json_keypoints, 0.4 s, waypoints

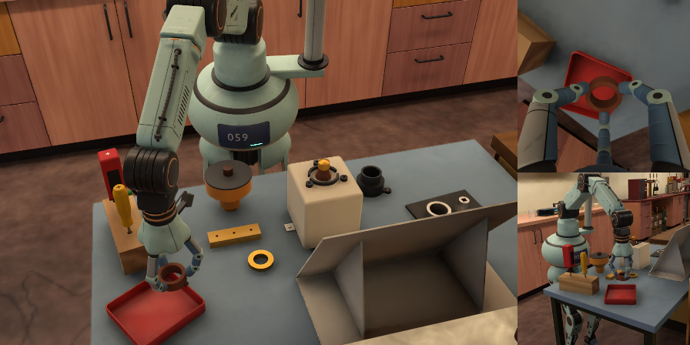R 602 -152 97, -1 0 -100, 83 56 -1, 50, tips 0 -32 146, 28 16 146, -29 18 146. Base. Camera 1325 11 886, -79 2 -61, 4 100 -3
{"arm": {"points": [602.9, -151.6, 217.0, 572.8, -171.1, 97.3, 630.5, -132.2, 96.7], "thumb": [0.0, -32.3, 146.4], "index": [27.7, 16.3, 146.3], "middle": [-29.0, 17.8, 146.5]}, "base": [0.0, 0.0, 0.000]}

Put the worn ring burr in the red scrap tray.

{"arm": {"points": [608.4, -161.0, 194.5, 585.4, -175.8, 74.5, 631.8, -146.8, 74.5], "thumb": [0.0, -17.6, 141.7], "index": [10.6, 6.3, 139.7], "middle": [-10.9, 6.5, 139.8]}, "base": [-0.2, -0.1, 0.000]}
